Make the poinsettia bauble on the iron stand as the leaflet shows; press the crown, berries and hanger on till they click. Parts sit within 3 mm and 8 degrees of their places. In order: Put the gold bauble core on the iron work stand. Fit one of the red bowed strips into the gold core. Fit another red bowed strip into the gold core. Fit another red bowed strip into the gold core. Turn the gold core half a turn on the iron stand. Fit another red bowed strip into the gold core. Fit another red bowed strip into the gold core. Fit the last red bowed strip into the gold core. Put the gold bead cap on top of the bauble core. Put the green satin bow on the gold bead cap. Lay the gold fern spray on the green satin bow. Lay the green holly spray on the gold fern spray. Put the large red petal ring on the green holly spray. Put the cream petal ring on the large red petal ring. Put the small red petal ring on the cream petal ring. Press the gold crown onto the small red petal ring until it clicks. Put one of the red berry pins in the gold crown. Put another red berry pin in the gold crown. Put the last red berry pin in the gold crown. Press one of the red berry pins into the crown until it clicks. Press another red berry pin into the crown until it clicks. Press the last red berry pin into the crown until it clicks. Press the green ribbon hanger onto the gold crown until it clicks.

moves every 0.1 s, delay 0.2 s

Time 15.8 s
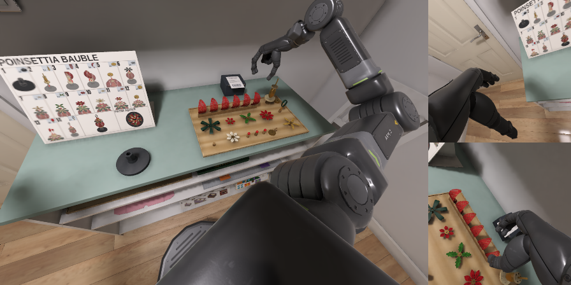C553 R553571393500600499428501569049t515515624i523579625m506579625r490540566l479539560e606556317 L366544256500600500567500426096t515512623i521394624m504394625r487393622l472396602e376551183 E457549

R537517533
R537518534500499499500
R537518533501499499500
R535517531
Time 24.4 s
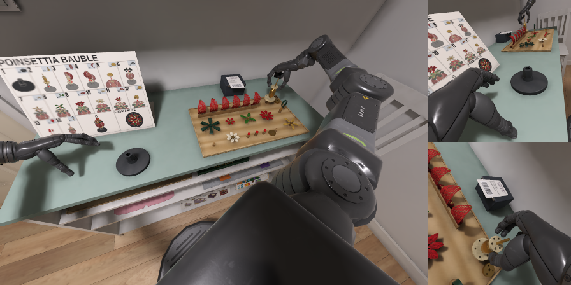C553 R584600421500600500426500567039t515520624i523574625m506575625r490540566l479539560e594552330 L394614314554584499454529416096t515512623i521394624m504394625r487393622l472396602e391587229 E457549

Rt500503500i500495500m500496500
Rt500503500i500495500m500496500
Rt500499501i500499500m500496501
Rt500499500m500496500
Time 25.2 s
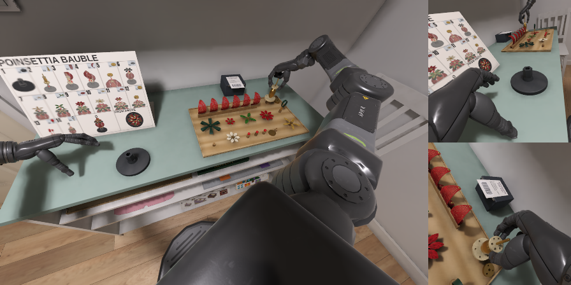C553 R584600421500600500426500567030t515521625i523567626m506565625r490540566l479539560e594552330 L394614314554584499454529416096t515512623i521394624m504394625r487393622l472396602e391587229 E457549

Rm500495498
Rt501511498i499494499r500500497l501500497
R500497498m500494498r500500497l501500497
R500496498r500500497
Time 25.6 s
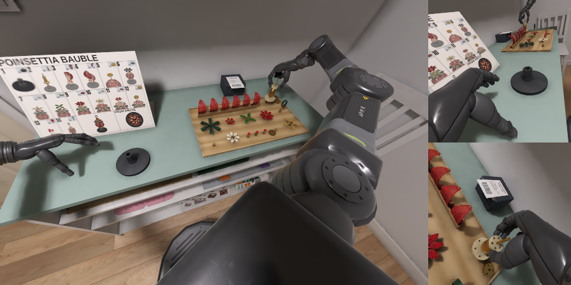C553 R584600421500600500426500567026t515524624i524566625m506565625r490540564l479539557e594552330 L394614314554584499454529416096t515512623i521394624m504394625r487393622l472396602e391587229 E457549

R500494498r500500497l500500498
R499493498i499494498m500495499r500500497l500500498
R499491498
R500489499r500501498l500501498
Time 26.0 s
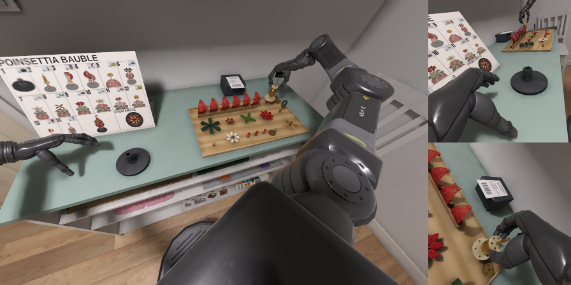C553 R584599420500600500426500567026t515524624i524566626m506565625r490540560l479539554e594552330 L394614314554584499454529416096t515512623i521394624m504394625r487393622l472396602e391587229 E457549

R500487499
R499486498
R500487498r499501499l500501499
R500488498
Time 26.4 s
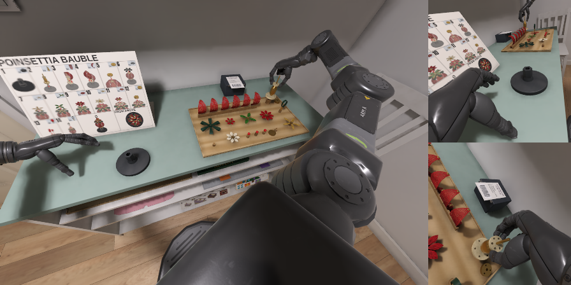C553 R584595420500600500426500567026t515523625i524565625m506565625r491540558l479540552e594551330 L394614314554584499454529416096t515512623i521394624m504394625r487393622l472396602e391587229 E457549

R500491498
R499493499r500501499l500501499
hold
hold
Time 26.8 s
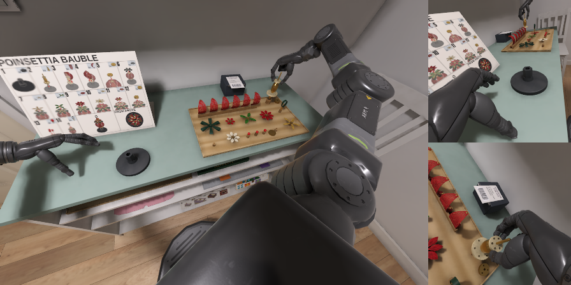C553 R584591420500600500426500567026t515523625i524565625m506565625r490541557l478541551e594551331 L394614314554584499454529416096t515512623i521394624m504394625r487393622l472396602e391587229 E457549

R500498498
hold
R500497498
R499493498
R498486497
R492476493
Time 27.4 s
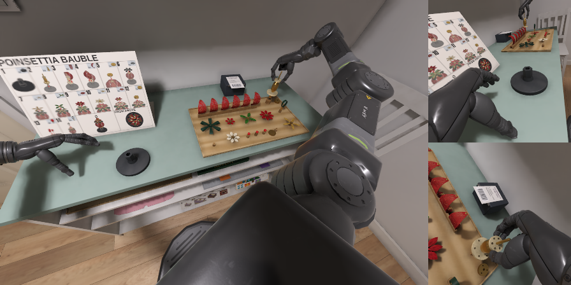C553 R584590420500600500426500567026t515523625i524565625m506565625r490542556l478542551e593550331 L394614314554584499454529416096t515512623i521394624m504394625r487393622l472396602e391587229 E457549

R485468489
R475466482500499500500
R465468475500498500500
R458474471500497500500t501514497i499493498m500494497r500501500
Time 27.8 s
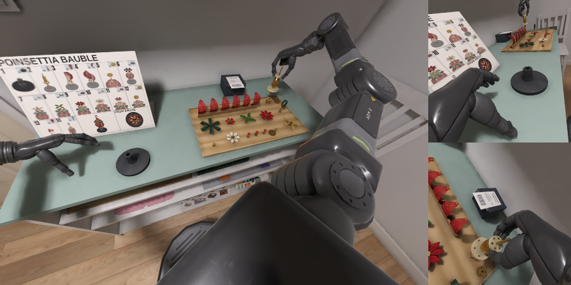C553 R582584419500600500426500567026t515523625i524565625m506565625r490542556l478542551e595550329 L394614314554584499454529416096t515512623i521394624m504394625r487393622l472396602e391587229 E457549

R455481470500497500500t502515496
R454487469500497500500t502516496i499492498m500493497
R453490468500497501500
R452493468500497501500e504504496
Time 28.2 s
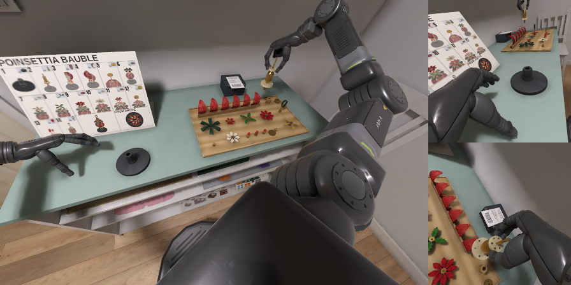C553 R565572408501600501424500565026t515524624i524565625m506564625r490543556l478542551e600551324 L394614314554584499454529416096t515512623i521394624m504394625r487393622l472396602e391587229 E457549

R453495468500497500500t501515497e502503499
R453497468499497500500e500501501 L500499499
R452497468499497501500e498498503
R453499468500497501500e497498505
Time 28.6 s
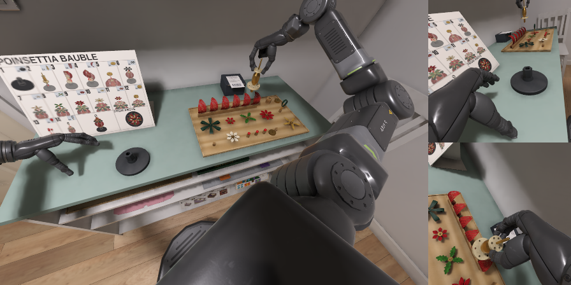C553 R546569395501600501421500562026t516524624i524565625m507564625r490543556l478542551e602552322 L395613314554584499454529416096t515512623i521394624m504394625r487393622l472396602e391587229 E457549

R453500467500497500500e493497508
R453501468500497500500
R452502468500497500500
R453503468
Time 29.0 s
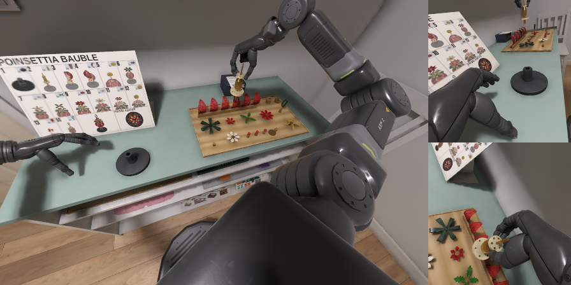C553 R526569383501600501419500558026t516524625i524565625m507564625r490543556l478542551e600552324 L395613314554584499454529416096t515512623i521394624m504394625r487393622l472396602e391587229 E457549

R453503468500497501500
R453503468500497501500
R454504468500497500500e476489519 Le500499500
R454505468500497500500
